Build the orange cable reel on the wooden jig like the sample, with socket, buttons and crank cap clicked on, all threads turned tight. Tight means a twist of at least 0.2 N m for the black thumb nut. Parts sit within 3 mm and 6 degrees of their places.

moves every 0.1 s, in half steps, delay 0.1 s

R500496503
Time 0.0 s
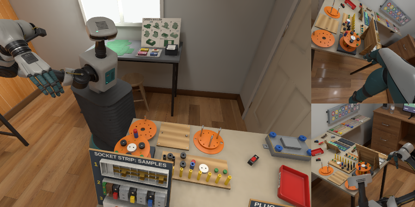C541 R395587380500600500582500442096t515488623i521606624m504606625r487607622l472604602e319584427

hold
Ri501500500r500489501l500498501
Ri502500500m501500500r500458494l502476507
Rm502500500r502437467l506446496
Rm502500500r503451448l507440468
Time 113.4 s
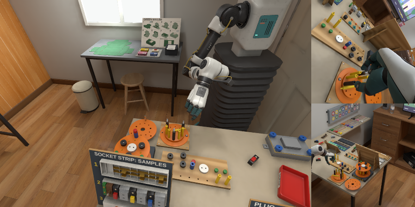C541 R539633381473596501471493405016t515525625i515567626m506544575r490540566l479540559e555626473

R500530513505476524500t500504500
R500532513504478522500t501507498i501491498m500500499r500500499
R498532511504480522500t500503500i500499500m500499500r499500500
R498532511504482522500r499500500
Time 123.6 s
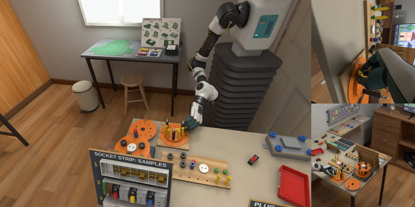C541 R534663388432572488518500402000t515537624i516559625m506544572r491540563l479539557e567630496

Ri501492498m500500497r500500497l500500497
Rm500500497
Rm500500497r499500497l500501498
hold
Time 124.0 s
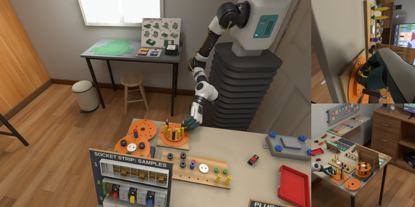C541 R534663388432572488518500402000t515537624i516559625m506544568r491540560l479539554e567630496

R502494499m500500497r500501497l500501498
R502480499
R502460499m500500497l500501498
R500436500m500500497r499501499
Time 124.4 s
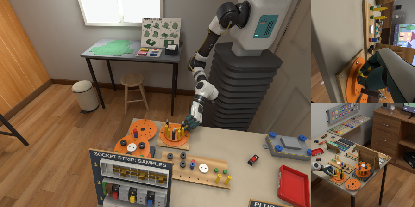C541 R533659388432572487518500402000t515537624i516559625m506544565r491540557l479541552e565629496

R497422502500502500500
R496432501492510493500
R496452501485518486500m500501499r500502499l500501500
R496462501481522482500
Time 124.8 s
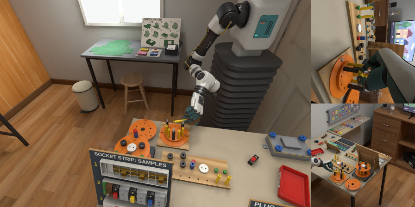C541 R532646388435575488511493401000t515537624i516559625m506545563r490542556l478541551e557626495

R496466501480524480500
R496466501477524480500
R494468502477526480500
R494466502478526481500
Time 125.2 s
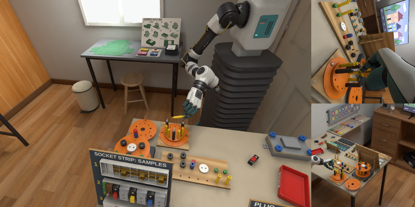C541 R531639389445582486491478403000t515537624i516559625m506545563r490543556l478542551e551622496

R494466502478524481500
R495466504477524480500
R494466505477524480500
R492468503477524480500
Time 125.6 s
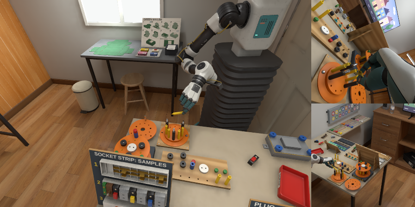C541 R530633389455587481470465411000t515537624i516559625m506545563r490543556l478542551e542616497

R492472503480524480500
R494476502480526480500
R495480504477526480500
R495486504477524480500
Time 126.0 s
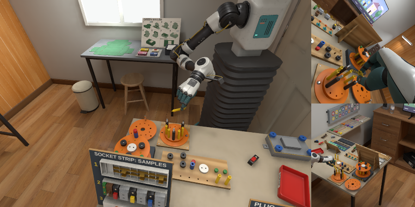C541 R528628390465590474448459425000t515537624i516559625m506545563r490543556l478542551e536610497

R495490504477524480500
R495494504477524480500
R494496505477526480500
R492500503478524481500
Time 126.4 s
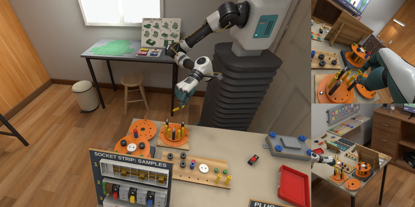C541 R527627391474590464430457443000t515537624i516559625m506545563r490543556l478542551e532606498

R494506502480524480500
R495510504480524480500t500508498i501491497
R495514504477526480500
R494520505477524480500
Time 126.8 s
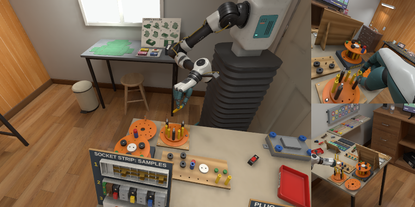C541 R525629392480587455415462464000t515537624i516559625m506545563r490543556l478542551e535608500

R495524504477524480500
R496528505480524480500
R496530505480524480500
R495528504477524480500
